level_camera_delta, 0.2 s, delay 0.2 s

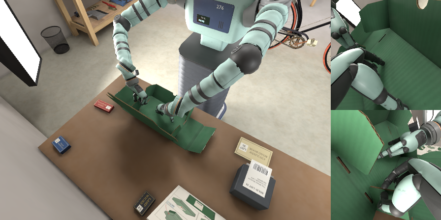R -160 718 519, -21 94 -27, 80 1 -60, 0, tips 9 26 91, 17 38 89, 7 37 48. L -41 750 470, -1 100 0, 81 1 -59, 61, tips 12 11 102, 13 -87 104, 5 -37 62. Base. Camera 761, -4 83 56, 100 5 0

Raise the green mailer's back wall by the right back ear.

R499521501503499496500t508520487i503490492m499500505 L502513500501500499485t505493501i503513503m500500500 B500500500
